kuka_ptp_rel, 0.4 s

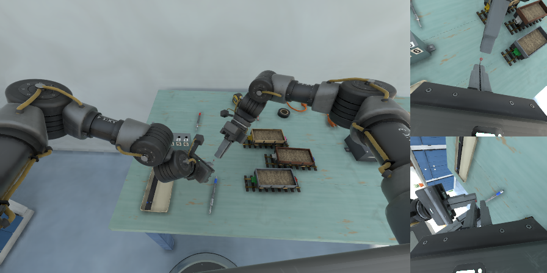R joints 80 27 -94 81 -66 38 -72, 482 -99 953, -46 58 -68, 42 -53 -74, 9. L joints 86 10 -114 117 -37 -45 -53, 453 -58 931, 41 -51 -75, -78 -63 1, 1. Torso joints 792. Base. Head -6 50. Camera 127 -8 1484, 64 -7 -76, -11 -99 0

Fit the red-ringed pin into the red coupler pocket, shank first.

R: PTP_REL {A1 -0.32, A2 0.00, A3 0.15, A4 0.27, A5 0.22, A6 -0.24, A7 0.42}
R: GRIP(10.0)
L: PTP_REL {A1 -0.26, A2 0.26, A3 -0.03, A4 -0.06, A5 0.88, A6 -0.23, A7 -1.54}
L: GRIP(0.0)
